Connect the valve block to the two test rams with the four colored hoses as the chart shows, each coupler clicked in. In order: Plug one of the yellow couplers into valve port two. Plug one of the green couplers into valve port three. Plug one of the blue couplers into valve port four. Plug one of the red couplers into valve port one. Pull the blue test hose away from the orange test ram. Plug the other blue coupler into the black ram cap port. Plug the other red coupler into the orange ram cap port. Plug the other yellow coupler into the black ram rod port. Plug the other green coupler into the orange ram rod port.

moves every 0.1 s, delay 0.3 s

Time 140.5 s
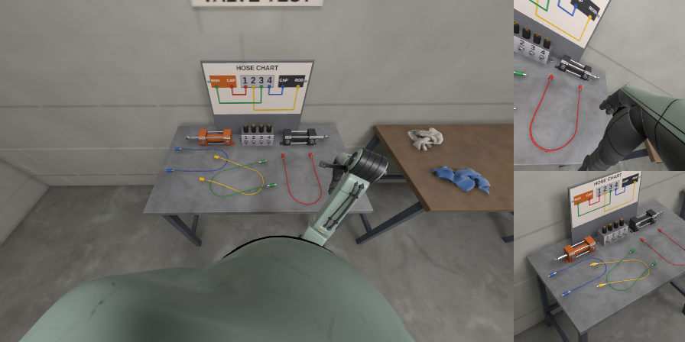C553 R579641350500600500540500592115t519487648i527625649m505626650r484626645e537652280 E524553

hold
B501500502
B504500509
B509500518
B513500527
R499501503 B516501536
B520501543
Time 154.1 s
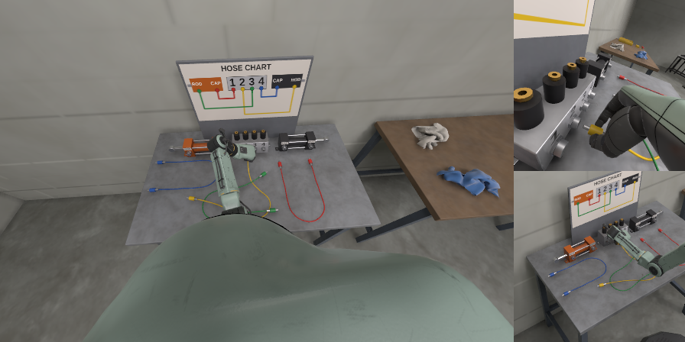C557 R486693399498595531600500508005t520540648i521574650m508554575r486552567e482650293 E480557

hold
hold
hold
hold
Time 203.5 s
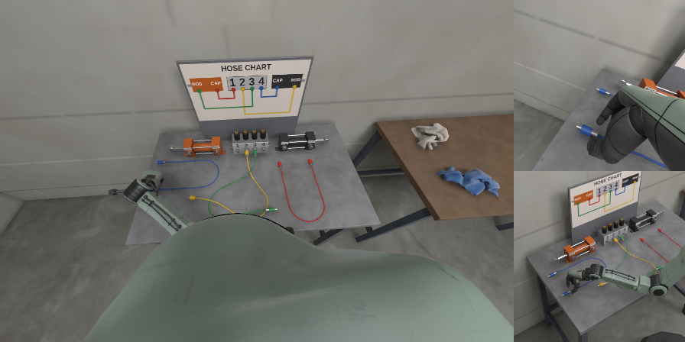C557 R368691348467594498493500600019t520529648i520583650m508553589r487548579e461653270 E480557

R496513501
R498507500
R499504500500500500500
hold
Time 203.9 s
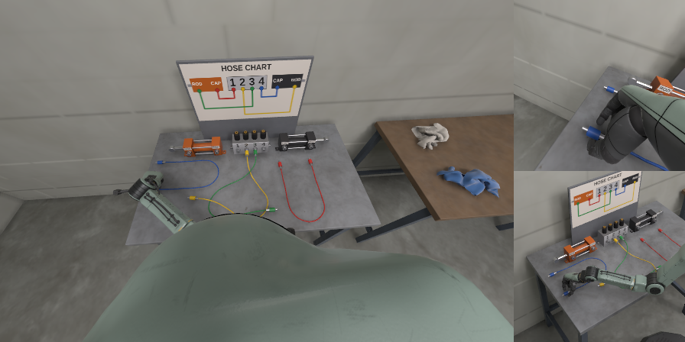C557 R364700351467594496490500599019t520529648i520583650m508553589r487548579e460652272 E480557

hold
hold
Ri500498500
Rt499504500i500495500
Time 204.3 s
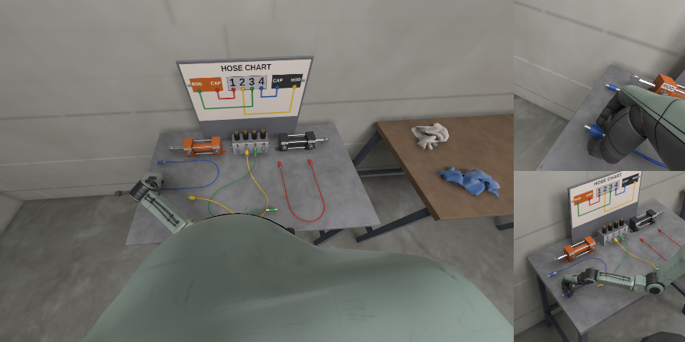C557 R364701351467594496489500599019t520529648i520583650m508553589r487548579e459652272 E480557

hold
Ri501495500
Rt500503500i500495500
Rt500503500i500495500
Ri500495500
Rt500503500i501494500
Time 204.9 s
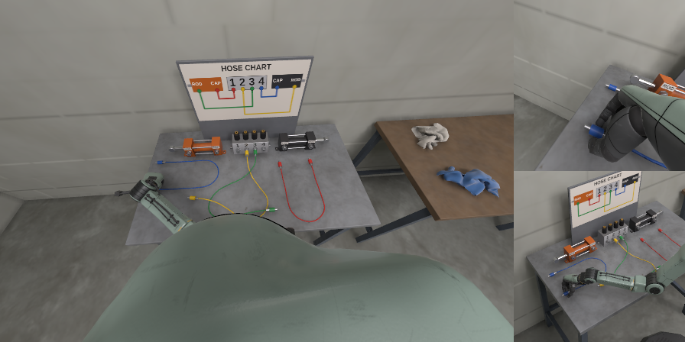C557 R364701351467594496490500599013t519533648i521578650m508553590r487548579e459652272 E480557

Rt500503500i501494500
Ri501495498
Rt501513496i502487495m500500497r500501497
Rt503523493i504479491m500499496r500500496
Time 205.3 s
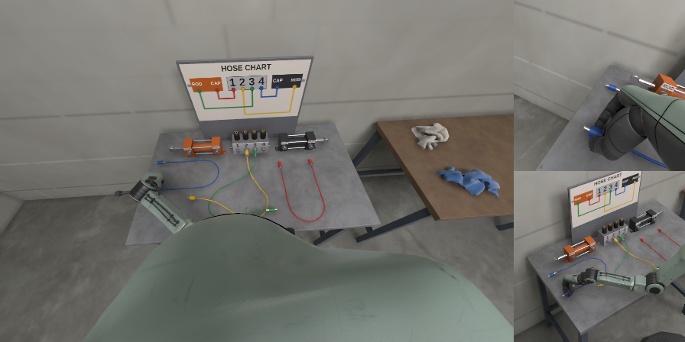C557 R364701351467594496490500599009t519535648i521573651m508553590r487548579e459652272 E480557

R500499500t503526491i504478491
R500492500i504477491m500500496r500500497
R501482500m500500496r500500497
R508470502500501500500t504524492i503476490m500500496r500500497
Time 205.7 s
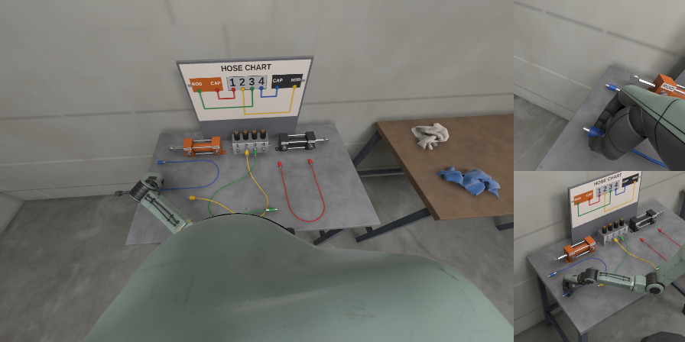C557 R364701351467594496490500599006t519536648i522570650m508553587r487549577e459652272 E480557

R519464505500503499500m500500496r500501497
R536470509500507498500t506523492m500500496r500501497
R550480513500511497500
R557491515501516496500t508524492m500501497r500501497
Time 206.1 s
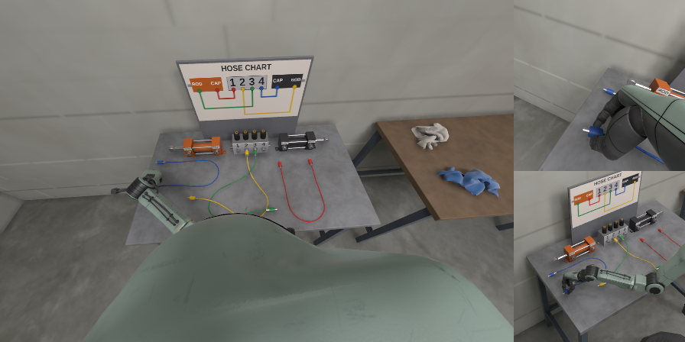C557 R366691352467594497491500600004t518538648i526570650m508552582r487549573e461652272 E480557

R558497514503519496500
R559500514505521496500
R559500514506523496500t509524492m500501498r500502498
R559501514506523497500
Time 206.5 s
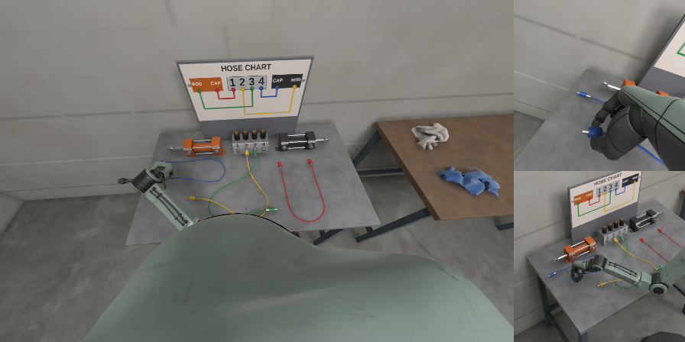C557 R385684357470595503507499600004t517538648i528569650m508552578r487550570e467655271 E480557

R560501514505523498500
R560501515503523499500
R559500516502522500500t509524491i498476489
R559500516500522501500
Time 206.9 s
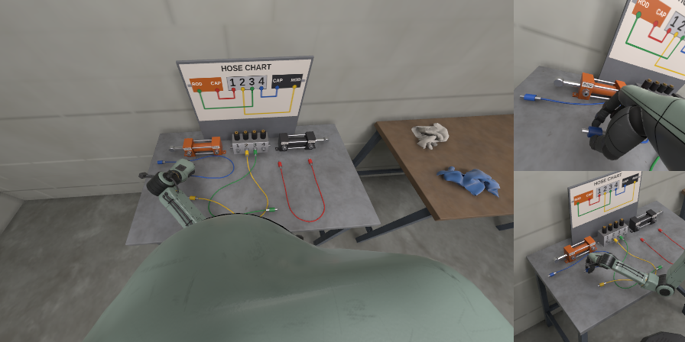C557 R411683364477595520539490592005t519538648i528569650m508554576r487552567e475659266 E480557

R560500516498522501500
R560500516497522501500
R560500516496522502500
R560500517496522502500
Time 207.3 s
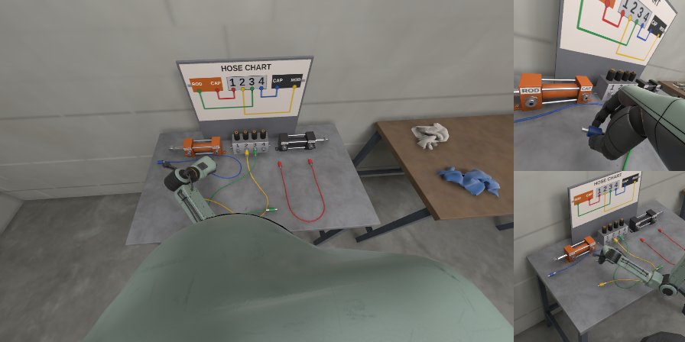C557 R438683371484595528567489573006t521537648i527570650m508554575r487552567e480660265 E480557

R560499517497522501500
R560500516499522501500
R560500516500521502500
R560501517501518502500
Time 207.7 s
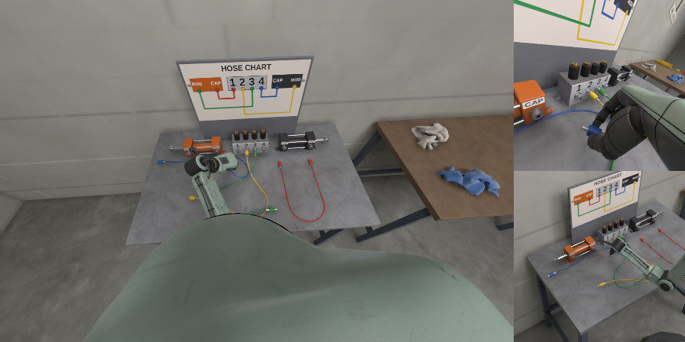C557 R465683378489596528588496548006t523537648i527570650m508554575r487552567e483659271 E480557

R558501518502515501500
R552505520501511500500
R543509522501507499500
R528512522501503499500
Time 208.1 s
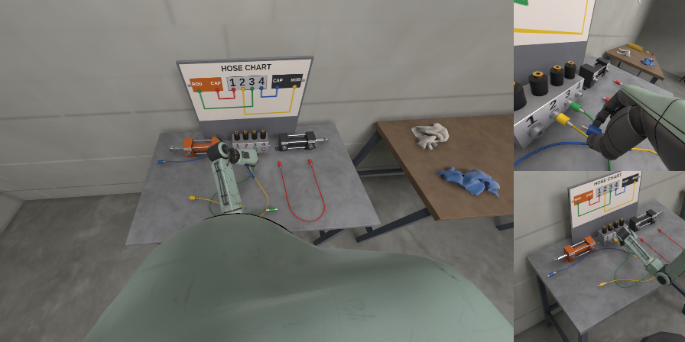C557 R491684386494595529598500520006t524537648i527570650m508554575r487552567e487656280 E480557

R515514520
R505512516
R500510512
R499506508t505525492i499476490
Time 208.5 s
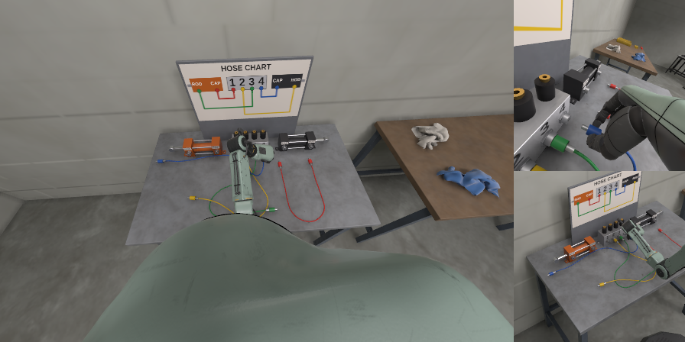C557 R510687395497595531600501508006t524537648i527570650m508554575r487552567e491654287 E480557

R499504505
R500502503
Rt501524492i504478492
hold
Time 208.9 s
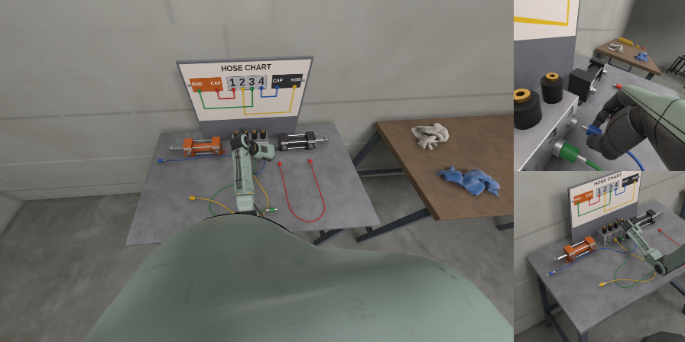C557 R511692400497595531600500508006t525537648i525570650m508554575r487552567e491651292 E480557

hold
Rt497522492i504476490
hold
hold
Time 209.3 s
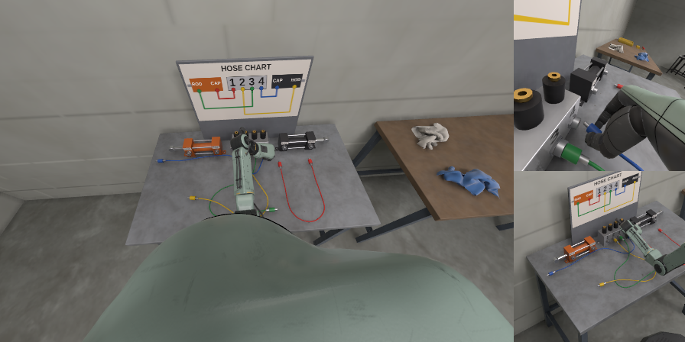C557 R511692401497595531600500508005t529538648i521571651m508554575r487552567e491651292 E480557

hold
Rt497522493i505475490
hold
hold
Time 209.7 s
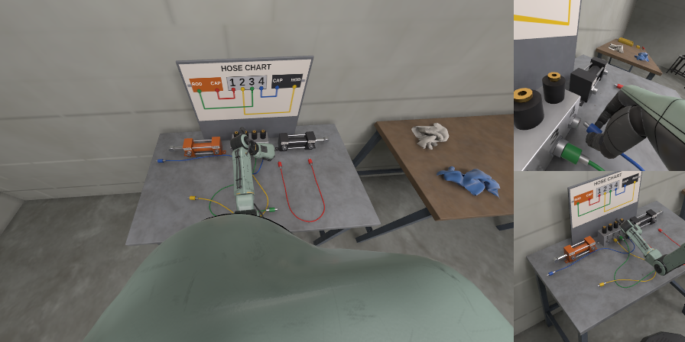C557 R511692401497595531600500508005t527539648i521571651m508554575r487552567e491651292 E480557

Rt499522492i502474489
hold
Rt503523492i497474488
Rt507523492i490476488
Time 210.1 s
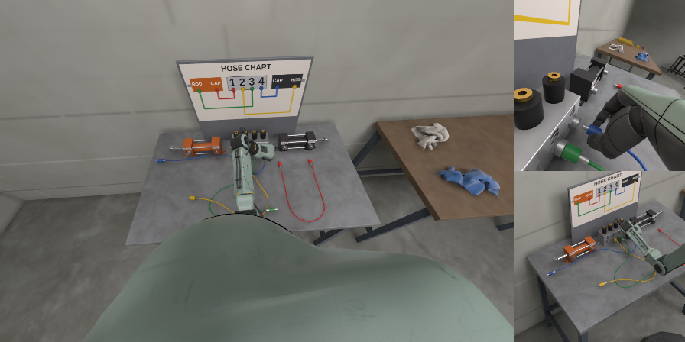C557 R511692401497595531600500508005t522538648i527571651m508554575r487552567e491651292 E480557

R500500500500499500500t512521493i490476488
R500500500499497500500
R501500500498496500500t514523492i500477490
R501500500497494500500t509525491i502479491
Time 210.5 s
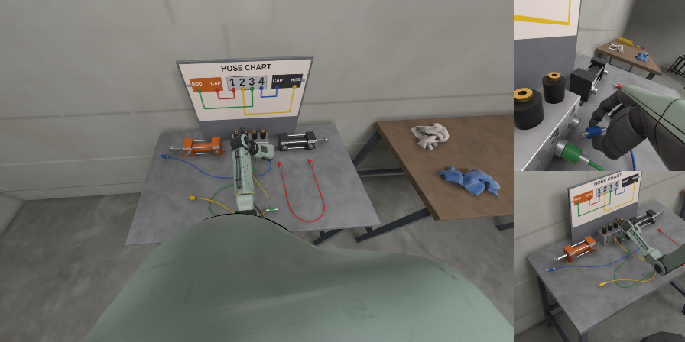C557 R511692401497595531600500508001t515541647i532568650m508554575r487552567e491651292 E480557

R501500500498494500500t497517494i501486494
R501500500498496500500t496517494
Rt494497503i498508504m500498514r500496513
Rt496500502i499505503
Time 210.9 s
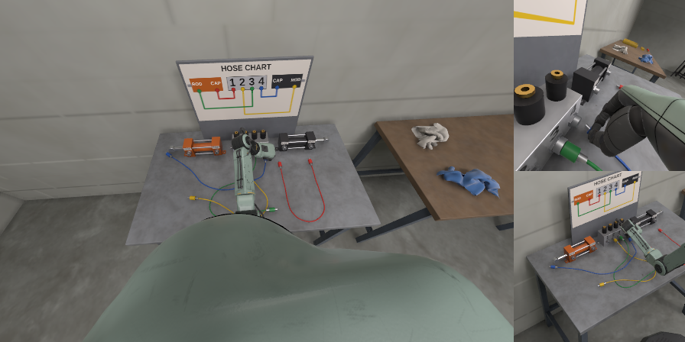C557 R511692401496596528599500515000t527545646i526559646m508554575r487552567e492651292 E480557

Rt497501502i499503503
Rt499499500i499502501
Rt500495500i499508500
Rt500491500i498514501
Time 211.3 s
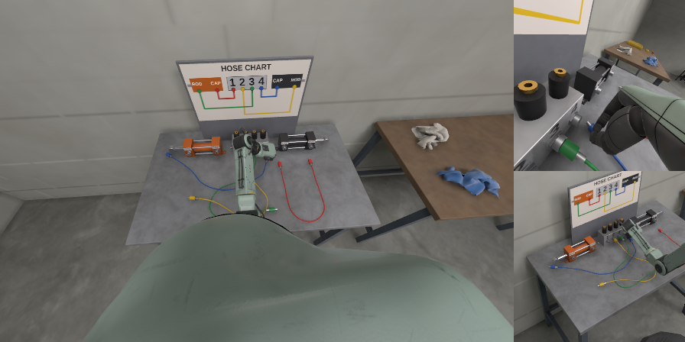C557 R512693401495596526598501518000t520545649i522564650m508552588r487548578e492651292 E480557

Rt500489500i498514499
Rt500489500i499512499
hold
hold
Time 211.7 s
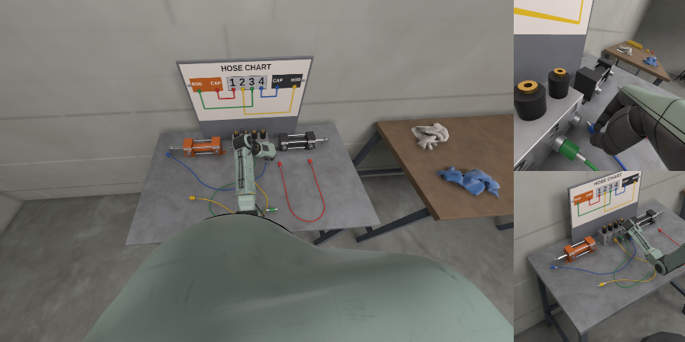C557 R512692401495596526598501518005t519539649i521574651m508552589r487548580e492651292 E480557

hold
hold
hold
hold
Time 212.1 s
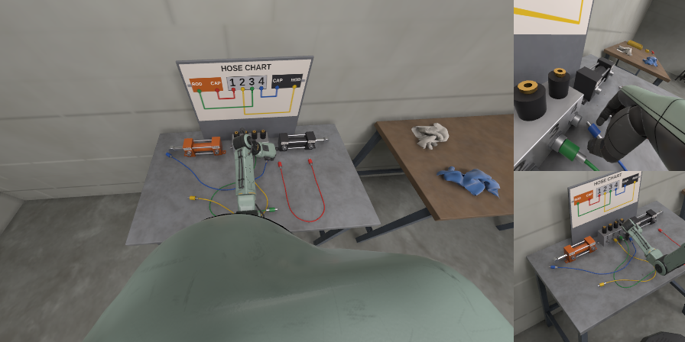C557 R512692401495596526598501518018t519530649i520582650m508552589r487548580e492651292 E480557

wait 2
R500495498
R500488496
R500481491
R501476486
R502478482
R502483481
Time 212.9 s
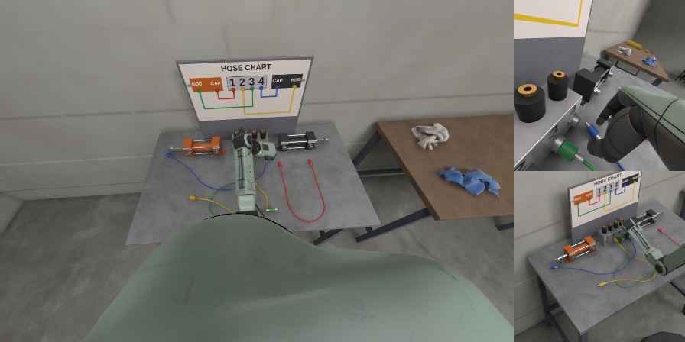C557 R512690400495596526598501518018t519530649i520582650m508552589r487548580e492652291 E480557

R501489484
R501494489
R501497494
hold
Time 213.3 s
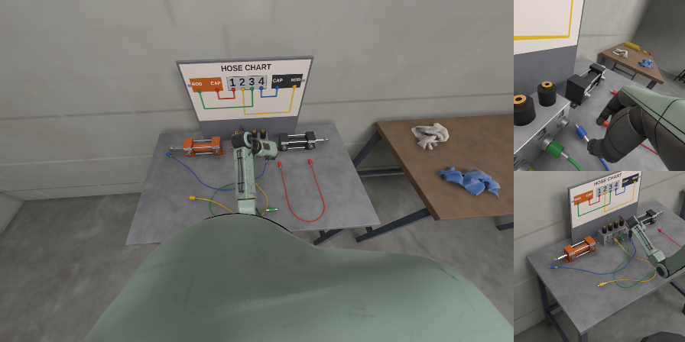C557 R512680392495596527598501518018t519530649i520582650m508552589r487548580e493654286 E480557

hold
R506502504
R512504507500498499500
R511504507501490497500
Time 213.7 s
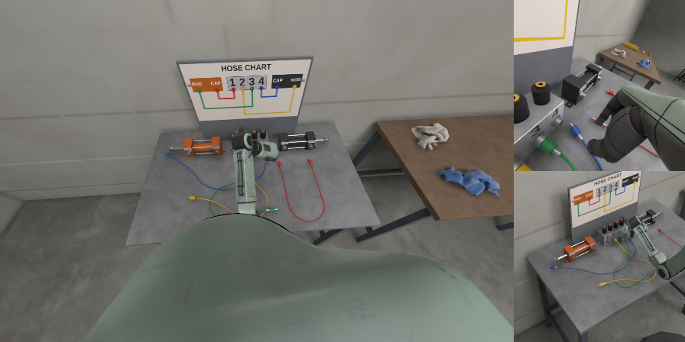C557 R513679390495596526598501518018t519530649i520582650m508552589r487548580e493655285 E480557

R506503504501482494500
R504502502502476491500
R502500501503473490500
R502501501503472490500
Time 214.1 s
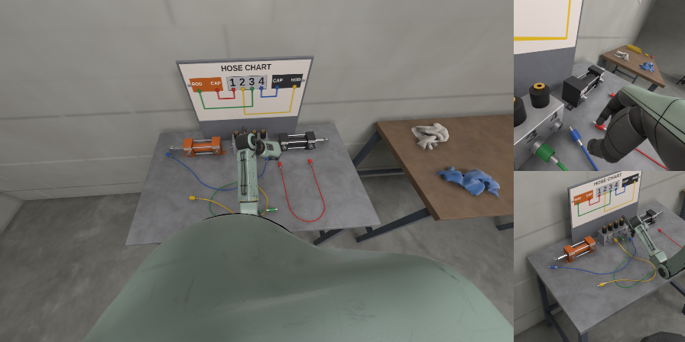C557 R516680392495596526597498525018t519530649i520582650m508552589r487548580e494655284 E480557

R502501501503471490500
R502501501502471490500
R502501501502472490500
R502501501502473490500
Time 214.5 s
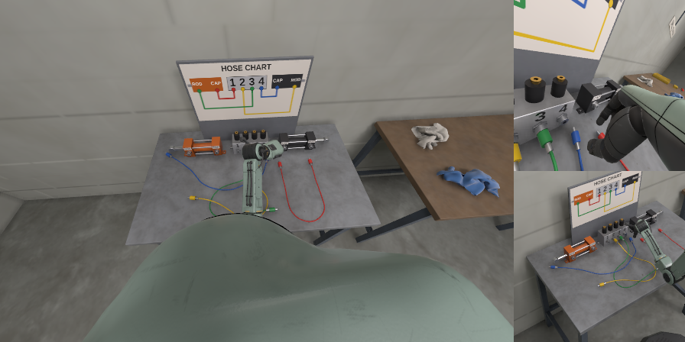C557 R518681393498596527579485560018t519530649i520582650m508552589r487548580e497658275 E480557

R501501501502474491500
R501501501501475491500
R502501501500475491500
R502501501500475492500
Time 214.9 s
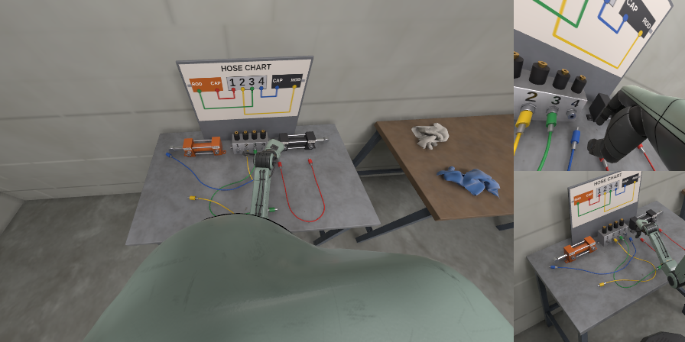C557 R519681394502596529543474586018t519530649i520582650m508552589r487548580e499660268 E480557

R502501501500475492500
R502501501500474491500
R502501502499473491500
R502502502499472491500
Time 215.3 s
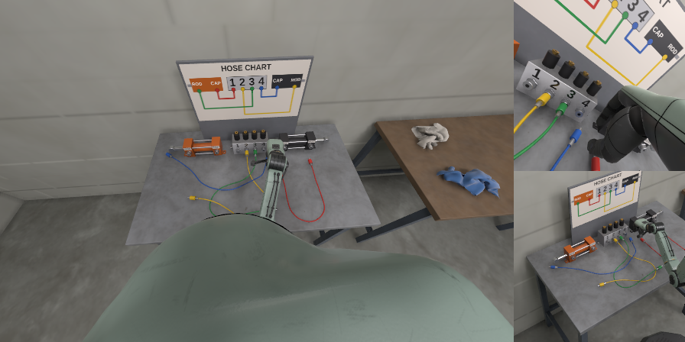C557 R520682394504595530498470595018t519530649i520582650m508552589r487548580e503660269 E480557

R502502502499472490500
R502502502498472490500
R502501502497472490500
R501502502498473490500
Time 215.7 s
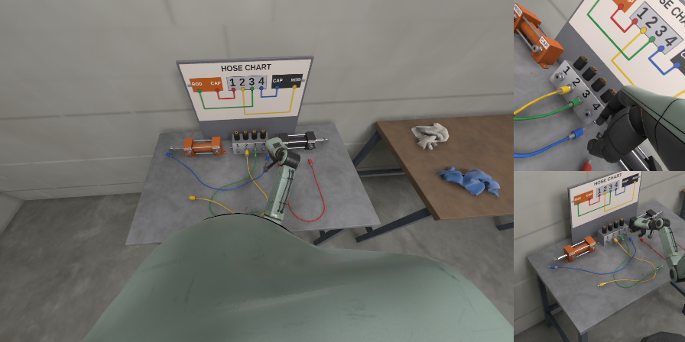C557 R521682395505595531460473588018t519530649i520582650m508552589r487548580e507658274 E480557

R501502502498473489500
R500502501497474489500
R500503501497477491500
R499505502498482493500
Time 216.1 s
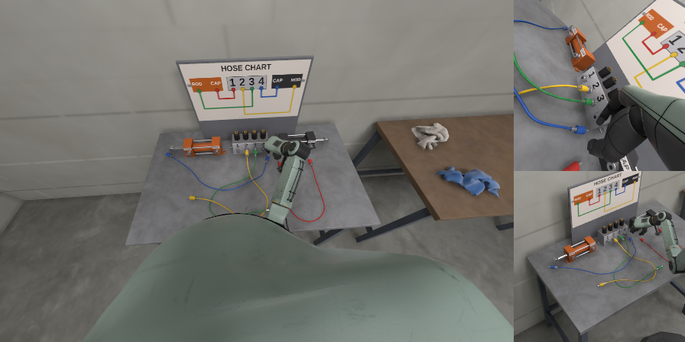C557 R521683396507595532424485563018t519530649i520582650m508552589r487548580e512653285 E480557

R496507502499489496500
R495507501
R497503501499499500500
hold
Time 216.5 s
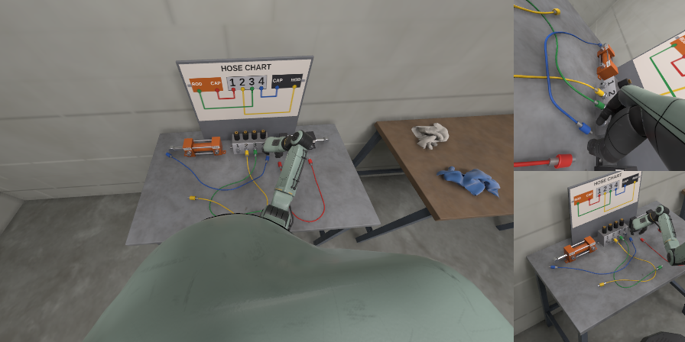C557 R521685397510594532406498533018t519530649i520582650m508552589r487548580e516648295 E480557

R500500500500500500500
hold
R499502500t500503500i500497500
R496507502500498500500t500505499i500496499r500500499
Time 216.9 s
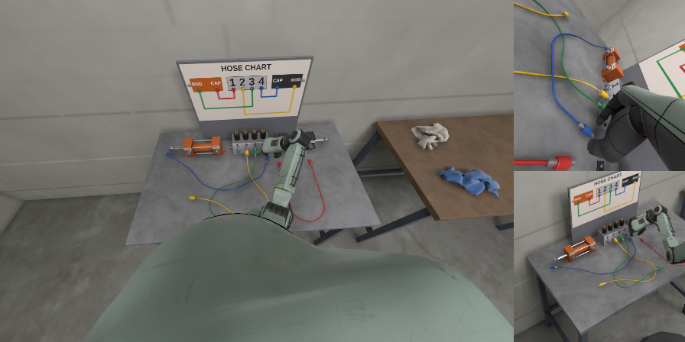C557 R520687397509594532404500529018t519530649i520582650m508552589r487548580e516647296 E480557

R493513505500495500500t500501500i500499500r500501500
R492519507501492499500t500502500i500498500r500501500
R492523508501492499500t501507499i501493499m500500498r500500498
R495521508500495500500t500499500i499500500m500500501r500499500
